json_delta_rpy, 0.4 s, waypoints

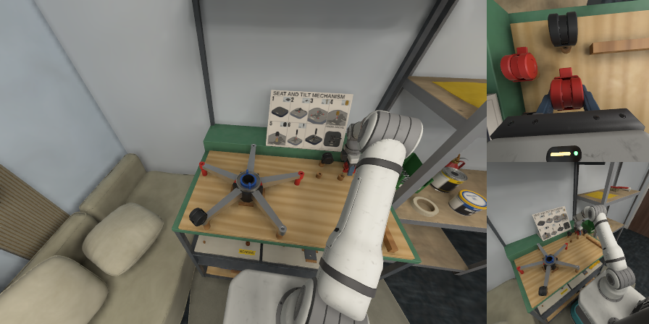R 676 -271 92, 0 -21 -98, -100 -1 0, 45. Base. Camera 5 161 737, 71 10 -70, 14 -99 0

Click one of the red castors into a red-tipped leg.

{"arm": {"position": {"x": -5.9, "y": 63.0, "z": 54.1}, "rotation": {"roll": 2.4, "pitch": 1.6, "yaw": 13.8}, "grip": 0.32}}
